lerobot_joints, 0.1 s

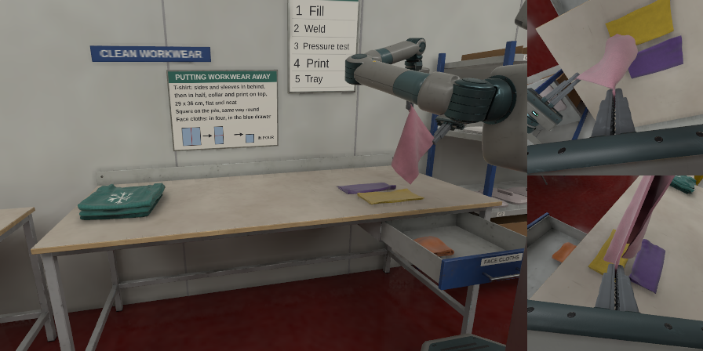R joints 76 44 -73 88 125 -72 -73, 620 -115 1054, -18 76 -63, 94 31 10, 3. L joints 106 23 -79 96 98 -94 -117, 621 31 1220, 19 -15 -97, 22 97 -11, 3. Torso joints 743. Base. Camera -725 997 1285, 95 -19 -24, -20 -98 -2
{"right_j1.pos": 76.0, "right_j2.pos": 43.7, "right_j3.pos": -73.4, "right_j4.pos": 88.5, "right_j5.pos": 125.3, "right_j6.pos": -72.1, "right_j7.pos": -73.3, "right_grip.pos": 2, "left_j1.pos": 105.6, "left_j2.pos": 22.9, "left_j3.pos": -78.5, "left_j4.pos": 95.9, "left_j5.pos": 97.6, "left_j6.pos": -94.1, "left_j7.pos": -116.7, "left_grip.pos": 3, "t1.pos": 743.4, "forward.pos": 0.0, "left.pos": 0.0, "turn_left.pos": 0.0}

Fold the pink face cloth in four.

{"right_j1.pos": 78.5, "right_j2.pos": 46.9, "right_j3.pos": -74.4, "right_j4.pos": 92.4, "right_j5.pos": 119.4, "right_j6.pos": -69.1, "right_j7.pos": -68.5, "right_grip.pos": 3, "left_j1.pos": 105.7, "left_j2.pos": 21.6, "left_j3.pos": -79.7, "left_j4.pos": 94.4, "left_j5.pos": 95.9, "left_j6.pos": -93.8, "left_j7.pos": -106.1, "left_grip.pos": 3, "t1.pos": 743.4, "forward.pos": 0.0, "left.pos": 0.0, "turn_left.pos": 0.0}
